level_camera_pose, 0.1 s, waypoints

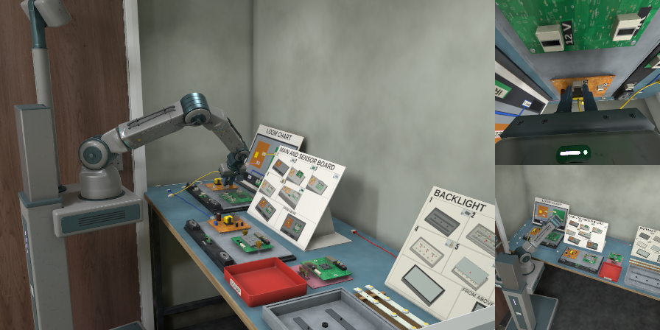R -90 555 2011, -26 78 56, -91 1 -42, 19. Base. Camera 1431, 0 23 97, 100 0 0
R477639753474578556409501458019 B500500500

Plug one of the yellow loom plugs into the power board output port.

R477634753474579556409501458000
